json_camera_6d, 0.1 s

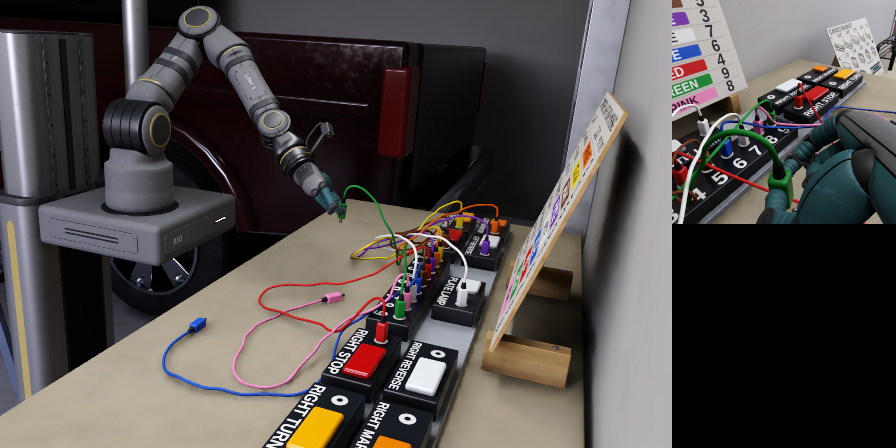R 16 -20 1072, 67 72 18, -5 29 -96, 3, tips 14 27 90, 15 49 92, 6 37 53. Base. Camera 432, 6 -95 -29
{"arm": {"position": [0.016, -0.020, 1.072], "rotation": [0.739, -0.632, -0.232, -0.050, 0.292, -0.955], "gripper": 0.003, "thumb": [0.014, 0.027, 0.090], "index": [0.015, 0.049, 0.092], "middle": [0.006, 0.037, 0.053]}, "base": [0.000, 0.000, 0.000]}

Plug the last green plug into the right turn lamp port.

{"arm": {"position": [0.016, -0.020, 1.072], "rotation": [0.740, -0.631, -0.232, -0.050, 0.293, -0.955], "gripper": 0.000, "thumb": [0.018, 0.045, 0.079], "index": [0.018, 0.032, 0.079], "middle": [0.006, 0.038, 0.052]}, "base": [0.000, 0.000, 0.000]}
